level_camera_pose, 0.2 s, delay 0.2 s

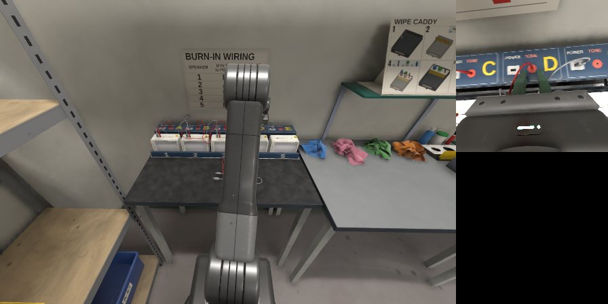R 147 474 847, 1 79 61, 100 0 -1, 23. Base. Head 3 38. Camera 623, 0 62 79, 100 0 0
R537619462501579561600500499023 B500500500 E500500

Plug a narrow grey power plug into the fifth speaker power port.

R536599449501590544600500498023
